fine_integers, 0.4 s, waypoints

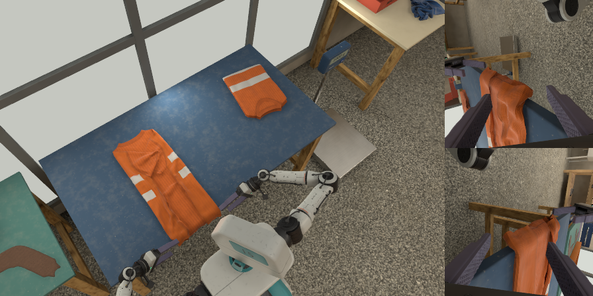R 352 -153 27, 5 86 -51, 7 51 86, 90. L 345 171 27, 7 -85 -52, -9 51 -86, 89. Base. Camera -78 250 1684, 38 -31 -87, -60 -80 3
35220,-15341,2675,1353,27246,15453,8996,34451,17084,2698,-1829,27146,-15392,8857,0,0,0

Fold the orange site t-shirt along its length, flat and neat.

35563,-14433,570,1657,26945,15516,8995,35014,16429,656,-2162,26747,-15489,8857,7,0,0
